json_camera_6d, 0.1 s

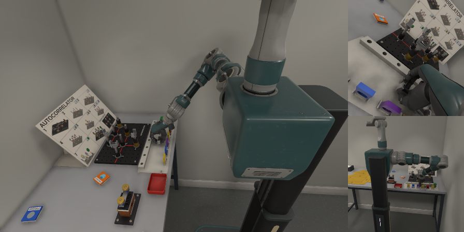R -84 139 993, 5 82 57, -100 1 8, 19, tips 15 29 124, 24 63 125, 7 63 125, -10 40 66, -21 39 59. Base. Camera 698, -5 -82 -57
{"arm": {"position": [-0.084, 0.139, 0.993], "rotation": [-0.060, 0.576, -0.815, -0.997, 0.007, 0.079], "gripper": 0.019, "thumb": [0.015, 0.029, 0.124], "index": [0.024, 0.063, 0.125], "middle": [0.007, 0.063, 0.125], "ring": [-0.010, 0.040, 0.066], "little": [-0.021, 0.039, 0.059]}, "base": [0.000, 0.000, 0.000]}

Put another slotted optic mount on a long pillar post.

{"arm": {"position": [-0.085, 0.138, 0.992], "rotation": [-0.069, 0.575, -0.815, -0.996, 0.003, 0.086], "gripper": 0.003, "thumb": [0.016, 0.041, 0.122], "index": [0.023, 0.059, 0.125], "middle": [0.006, 0.058, 0.123], "ring": [-0.010, 0.040, 0.063], "little": [-0.021, 0.039, 0.056]}, "base": [0.000, 0.000, 0.000]}
